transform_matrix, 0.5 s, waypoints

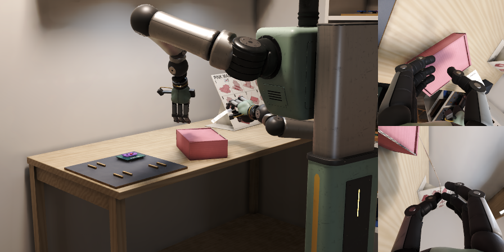R 599 -144 163, 99 -13 -9, 12 23 97, 0, tips 0 -7 145, 23 17 146, 0 8 146, -23 17 146. L 607 103 160, 29 -30 -91, 57 -70 42, 24, tips 0 22 145, 23 -20 147, 0 -19 146, -23 -20 147. Base. Camera -1130 1235 563, 81 -54 -21, -55 -83 -1
right matrix: 0.101 0.117 0.988 0.599 0.965 0.230 -0.126 -0.144 -0.242 0.966 -0.090 0.163; gripper: 0.000; thumb: 0.000 -0.007 0.145; index: 0.023 0.017 0.146; middle: 0.000 0.008 0.146; ring: -0.023 0.017 0.146
left matrix: 0.764 0.574 0.294 0.607 0.644 -0.702 -0.303 0.103 0.033 0.421 -0.906 0.160; gripper: 0.024; thumb: 0.000 0.022 0.145; index: 0.023 -0.020 0.147; middle: 0.000 -0.019 0.146; ring: -0.023 -0.020 0.147
base: 0.000 0.000 0.000

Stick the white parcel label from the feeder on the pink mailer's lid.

right matrix: -0.024 0.111 0.994 0.601 0.951 0.308 -0.012 -0.011 -0.307 0.945 -0.113 0.155; gripper: 0.001; thumb: 0.000 -0.004 0.143; middle: 0.000 0.003 0.145; ring: -0.023 0.018 0.147
left index: 0.023 -0.021 0.146; middle: 0.000 -0.020 0.147; ring: -0.023 -0.019 0.147
